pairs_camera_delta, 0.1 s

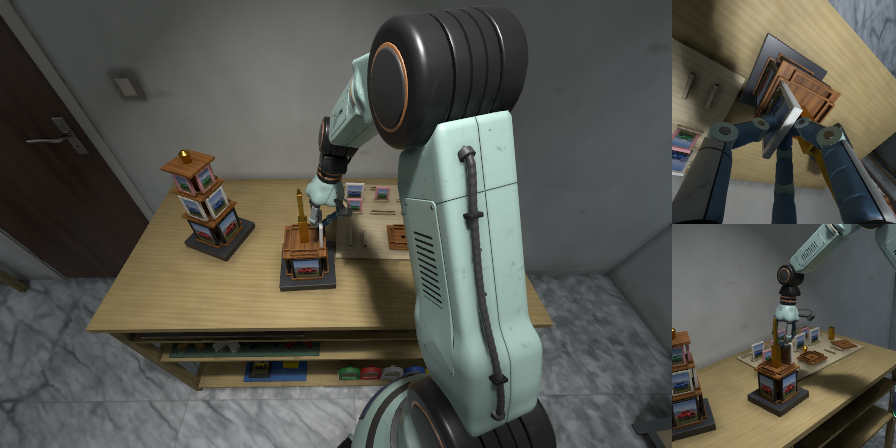R -48 -8 754, -21 68 70, -98 -11 -19, 3, tips 0 -17 146, 6 3 146, -4 3 146. Base. Head -34 47. Camera 764, 0 -68 -74

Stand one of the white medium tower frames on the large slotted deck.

rotation rx=+0.0 ry=-0.1 rz=+0.1 thumb thumb_x=+0 thumb_y=-2 thumb_z=+0 index index_x=+2 index_y=+1 index_z=+0 middle middle_x=-2 middle_y=+1 middle_z=+0 | base forward=+0 left=+0 turn_left=+0.0
